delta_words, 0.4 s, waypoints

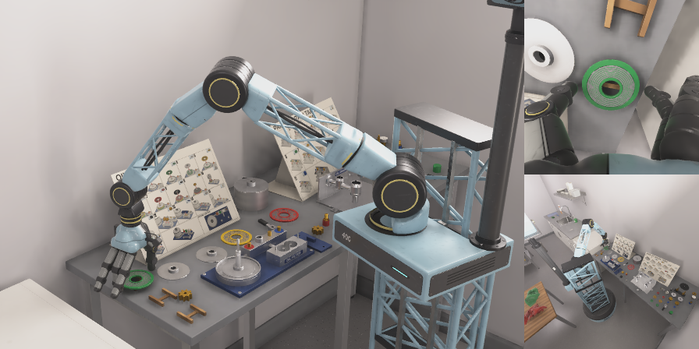R -365 1180 1876, 1 100 -1, -54 0 -84, 119, tips 0 -72 176, 30 122 160, 0 70 178, -30 124 157. Base. Camera 1209, 0 41 91, 100 -1 0

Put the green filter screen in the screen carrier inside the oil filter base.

R left 1 down 6 tipaway 0 open 1t500500500i500504496m500500500r500500500 B500500500
